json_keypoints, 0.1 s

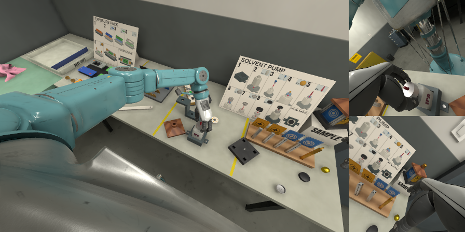R 553 -401 203, 0 0 -100, 98 -17 0, 96, tips 15 -12 123, 21 106 124, 4 106 125. L 463 99 125, 0 -1 -100, 60 80 0, 42, tips 16 -18 124, 24 -75 125, 6 -75 125. Base. Camera 97 35 679, 51 29 -81, 49 -87 0
{"right": {"points": [553.4, -400.8, 322.7, 496.0, -390.8, 202.9, 610.2, -411.0, 202.6], "thumb": [15.0, -12.0, 123.1], "index": [21.2, 105.6, 124.2], "middle": [4.0, 106.3, 125.3]}, "left": {"points": [462.6, 100.3, 244.6, 481.3, 124.4, 124.5, 444.2, 74.6, 124.8], "thumb": [15.8, -17.8, 124.2], "index": [24.3, -74.6, 125.1], "middle": [5.7, -75.2, 125.5]}, "base": [0.0, 0.0, 0.000]}

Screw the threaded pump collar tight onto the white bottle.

{"right": {"points": [553.3, -400.7, 322.8, 495.9, -390.7, 202.9, 610.1, -410.9, 202.7]}, "left": {"points": [462.8, 100.0, 244.6, 478.0, 127.3, 124.5, 447.5, 72.0, 124.7], "thumb": [15.9, -17.5, 124.2], "index": [24.2, -75.0, 125.0], "middle": [6.6, -75.8, 125.5]}}
